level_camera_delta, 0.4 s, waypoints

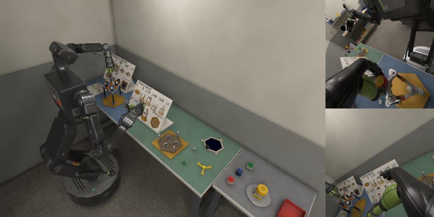R -161 764 989, -46 31 83, 87 0 48, 96, tips 15 -12 123, 21 106 124, 4 106 125, -13 107 122, -28 104 102. L -436 845 1520, 1 100 2, -35 -1 94, 28, tips 16 -25 124, 24 -68 125, 7 -69 125, -10 -43 56, -22 -42 51. Base. Camera 1141, 3 63 78, 100 -4 0

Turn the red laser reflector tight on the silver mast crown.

R501500500500500500500t500500500i500500500r500500500 L502500501500589502484t501476492i498512497m500513495r500500500l501501500 B500500500
